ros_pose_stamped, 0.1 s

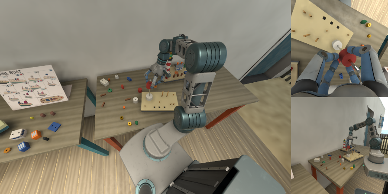R 393 -227 205, 3 28 -96, 77 61 20, 39, tips 0 -16 158, 45 0 159, 0 42 159, -16 0 157. Base. Head -35 54. Camera -1 121 753, 48 -34 -81, -58 -82 0
pose: {position: {x: 0.3930, y: -0.2267, z: 0.2047}, orientation: {x: -0.421, y: -0.896, z: -0.133, w: 0.044}}
gripper: {position: 0.0388}
thumb: {thumb_x: 0.0000, thumb_y: -0.0156, thumb_z: 0.1577}
index: {index_x: 0.0447, index_y: 0.0000, index_z: 0.1589}
middle: {middle_x: 0.0000, middle_y: 0.0422, middle_z: 0.1590}
ring: {ring_x: -0.0161, ring_y: 0.0000, ring_z: 0.1574}
base: {forward: 0.0000, left: 0.0000, turn_left: 0.000}
head: {pan: -0.616, tilt: 0.948}

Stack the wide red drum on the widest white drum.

pose: {position: {x: 0.3933, y: -0.2271, z: 0.1736}, orientation: {x: -0.421, y: -0.896, z: -0.132, w: 0.042}}
gripper: {position: 0.0240}
index: {index_x: 0.0359, index_y: 0.0000, index_z: 0.1575}
middle: {middle_x: 0.0000, middle_y: 0.0340, middle_z: 0.1571}
ring: {ring_x: -0.0167, ring_y: 0.0000, ring_z: 0.1577}
